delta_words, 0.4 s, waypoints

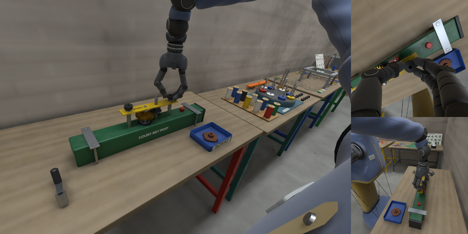R 10 288 670, 0 100 0, 100 0 6, 20, tips 0 -23 175, 15 20 177, -15 20 178. Camera 472, 6 51 86, 99 -11 0

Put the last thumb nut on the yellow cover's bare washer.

R right 2 down 1 away 2 cw 45 close 15t500515494i500490496m500487496
